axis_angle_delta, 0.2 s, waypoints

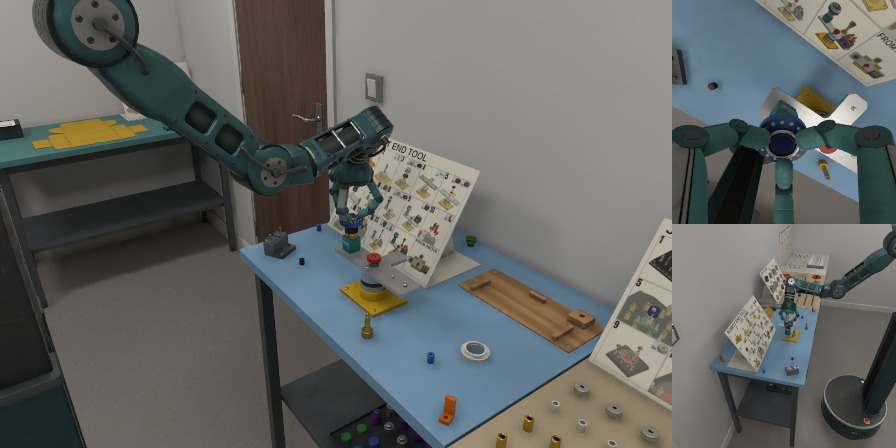R 574 108 1019, 1 1 -100, 5 -100 -1, 28, tips 0 -24 136, 19 11 136, -19 11 136. Base. Camera -56 -765 1529, 50 75 -44, 83 -56 -2

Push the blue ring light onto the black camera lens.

position: 0.1 0.1 -0.3; rotation: -0.64 0.76 0.00 0.5; gripper: 1.3; thumb: 0.0 0.6 -0.3; index: -0.8 -0.5 -0.5; middle: 0.8 -0.5 -0.4
base: 0.0 0.0 0.0
